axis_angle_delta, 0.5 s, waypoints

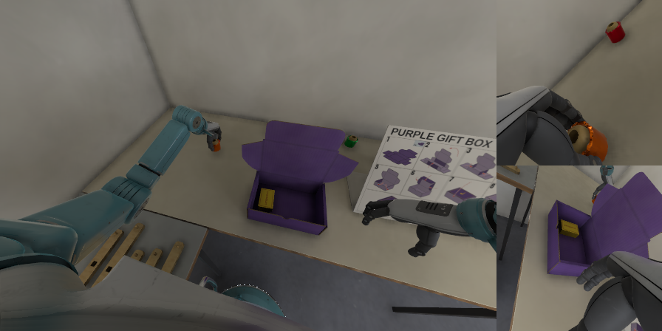R 365 -251 941, -8 -11 -99, 57 81 -14, 80, tips 15 0 125, 21 94 125, 4 94 126. L 625 322 839, 1 0 -100, -100 -3 -1, 40, tips 15 -17 125, 21 -72 125, 4 -71 125. Base. Head 17 50. Camera 151 23 1335, 61 19 -77, 30 -96 0

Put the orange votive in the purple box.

right position: 0.0 0.0 0.0; gripper: 8.0; thumb: 0.1 -0.1 0.0; index: 0.0 -0.1 0.0; middle: 0.0 0.0 0.0
left position: -10.7 -4.6 2.5; rotation: -0.01 0.03 -1.00 14.4; gripper: 2.5; thumb: 0.1 -1.2 -0.2; index: -0.1 0.7 -0.1; middle: 0.0 0.5 -0.1
base: 0.0 0.0 0.0
